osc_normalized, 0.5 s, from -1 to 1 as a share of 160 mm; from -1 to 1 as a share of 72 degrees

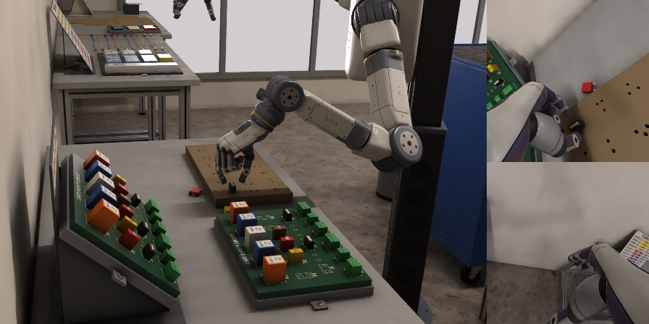R 614 -64 327, 0 0 -100, 100 0 0, 96, tips 15 -12 123, 21 106 124, 4 106 125, -13 107 122, -28 104 102. L 364 577 54, 0 0 -100, -91 -41 0, 14, tips 15 -26 124, 15 -68 125, 6 -43 74, -10 -40 66, -21 -40 59. Base. Camera 149 1815 554, 14 -93 -35, -99 -17 4

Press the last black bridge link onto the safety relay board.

[0.000, 0.000, 0.000, 0.000, 0.000, 0.000, -1.00, 0.000, 0.000, 0.000, 0.000, 0.000, 0.000, 0.000, 0.000, 0.000, 0.000, 0.000, 0.000, 0.000, 0.000, 0.000, 0.001, 0.000, -0.086, 0.000, 0.000, 0.000, 0.83, -0.005, 0.013, 0.002, -0.005, -0.010, 0.002, 0.001, -0.001, 0.008, -0.001, 0.003, 0.008, 0.000, 0.006, 0.006, 0.000, 0.000, 0.000]
